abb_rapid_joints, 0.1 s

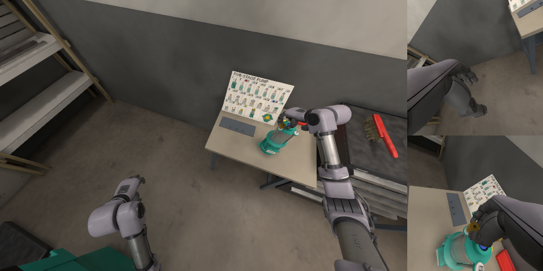R joints 22 42 95 51 -80 -11, 553 -474 1054, -1 0 -100, 96 27 -1, 16, tips 13 32 123, 22 64 125, 5 62 124, -11 41 61, -27 38 56. L joints -15 -8 140 -7 -88 -9, 346 262 984, -1 6 -100, -100 2 1, 60, tips 15 -10 125, 24 -84 126, 5 -84 125, -14 -85 122, -36 -84 109. Torso joints 547. Base. Camera 225 -9 1643, 48 -7 -87, -14 -99 0
T_ROB_R: MoveAbsJ [21.6,42.1,95.4,50.8,-79.8,-10.9], vmax, fine, tool0;
T_ROB_R: g_MoveTo 15.7;
T_ROB_R: Set_thumb [13.5,32.1,123.4];
T_ROB_R: Set_index [22.0,63.6,124.8];
T_ROB_R: Set_middle [5.0,62.0,124.3];
T_ROB_R: Set_ring [-11.5,40.6,61.3];
T_ROB_R: Set_little [-27.1,37.6,56.0];
T_ROB_L: MoveAbsJ [-14.9,-7.6,140.0,-6.6,-88.4,-8.6], vmax, fine, tool0;
T_ROB_L: g_MoveTo 59.5;
T_ROB_L: Set_thumb [15.2,-9.7,124.7];
T_ROB_L: Set_index [23.9,-84.2,125.8];
T_ROB_L: Set_middle [5.0,-84.2,125.1];
T_ROB_L: Set_ring [-14.2,-84.8,121.6];
T_ROB_L: Set_little [-35.9,-84.3,109.4];
Set_torso [547.3];
Set_base [0.0,0.0,0.0];

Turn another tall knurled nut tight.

T_ROB_R: MoveAbsJ [20.1,34.2,100.1,25.8,-83.1,16.7], vmax, fine, tool0;
T_ROB_R: g_MoveTo 0.7;
T_ROB_R: Set_thumb [20.3,67.6,105.8];
T_ROB_R: Set_index [20.0,43.6,117.3];
T_ROB_R: Set_middle [5.0,44.0,115.7];
T_ROB_R: Set_ring [-11.4,41.1,58.8];
T_ROB_R: Set_little [-27.1,37.5,54.6];
T_ROB_L: MoveAbsJ [-14.8,-7.4,140.0,-6.5,-88.4,-8.5], vmax, fine, tool0;
T_ROB_L: g_MoveTo 59.8;
T_ROB_L: Set_thumb [15.3,-9.4,124.7];
T_ROB_L: Set_index [23.6,-84.4,125.8];
T_ROB_L: Set_ring [-14.4,-84.6,121.6];
T_ROB_L: Set_little [-35.5,-84.4,109.4];
Set_base [0.2,0.1,0.0];
